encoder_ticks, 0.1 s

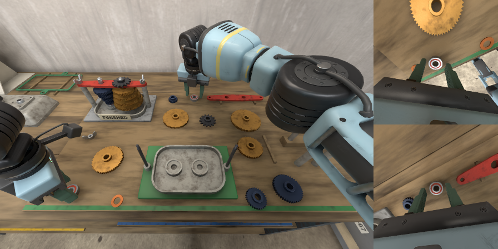R joints 128 -5 -101 34 -86 82 -126, 700 -32 41, 17 -4 -99, -26 -97 0, 47. L joints 124 72 -87 143 95 -96 26, 329 287 40, -4 5 -100, -71 -70 0, 46. Torso joints 318. Base. Head 0 49. Camera 220 0 395, 66 0 -75, 0 -100 0
3502,1987,899,2433,1073,2977,615,47,3458,2865,1059,3676,3128,961,2346,46,318,0,0,2048,2047,2602

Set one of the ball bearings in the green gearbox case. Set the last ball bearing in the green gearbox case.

3493,1990,896,2439,1068,2967,618,47,3442,2867,1050,3677,3106,972,2344,46,318,0,0,2048,2047,2602
